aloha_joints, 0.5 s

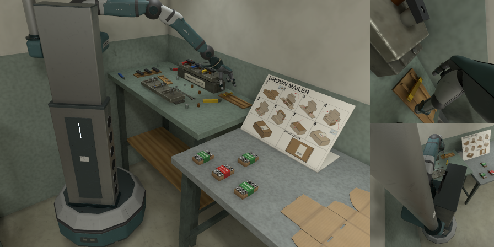R joints 81 80 52 3 -38, 175 -756 916, -33 -28 -90, 63 -78 1, 57, tips 15 -2 124, 15 95 126, 6 44 74. Torso joints 820. Base. Camera -1365 -533 1536, 87 1 -50, 3 -100 4
[1.408, 1.404, 0.914, 0.046, -0.662, 0.59, 0.015, -0.002, 0.124, 0.015, 0.095, 0.126, 0.006, 0.044, 0.074, 0.820, 0.000, 0.000, 0.000]

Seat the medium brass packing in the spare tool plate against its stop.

[1.408, 1.423, 0.901, 0.037, -0.662, 0.59, 0.015, -0.001, 0.124, 0.015, 0.095, 0.126, 0.006, 0.044, 0.074, 0.820, 0.000, 0.000, 0.000]
